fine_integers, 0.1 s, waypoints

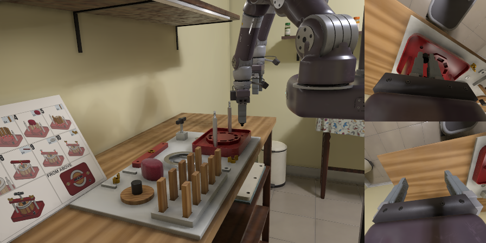R 323 -434 1029, 0 0 -100, 0 100 0, 94. L 329 -140 954, 0 0 -100, -31 95 0, 16. Base. Camera 80 936 1222, 42 -88 -24, -91 -42 -5
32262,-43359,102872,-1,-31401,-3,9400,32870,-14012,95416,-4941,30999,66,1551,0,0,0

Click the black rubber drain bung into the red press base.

32303,-43365,102942,-1,-31408,0,9400,33066,-15535,93698,-4927,30980,-89,0,-12,-42,-13
